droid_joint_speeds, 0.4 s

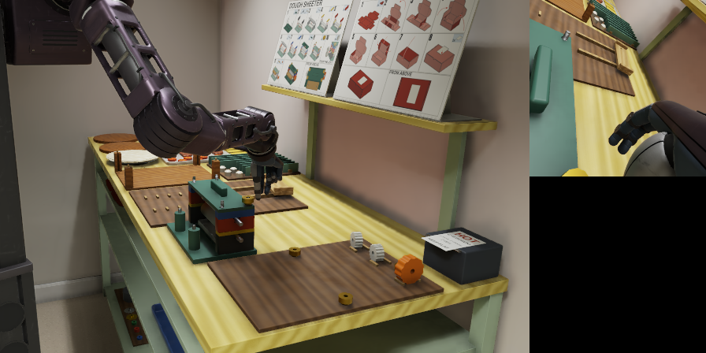R joints -2 44 -13 102 51 -52 -15, 421 -253 144, 0 0 -100, 87 50 0, 32, tips 12 19 104, 20 64 105, 5 63 105, -8 34 56, -18 33 50. Torso joints 931. Base. Camera -362 -1057 486, 68 69 -26, 72 -70 3

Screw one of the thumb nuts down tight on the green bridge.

[-0.26, -0.02, 0.10, 0.25, -0.15, -0.01, 0.12, 0.55, 0.000, -0.002, 0.000, 0.000, 0.000, 0.000, 0.000, 0.000, 0.000, 0.000, 0.000, 0.000, 0.000, 0.000, 0.000, 0.000, 0.000, 0.000, 0.000]
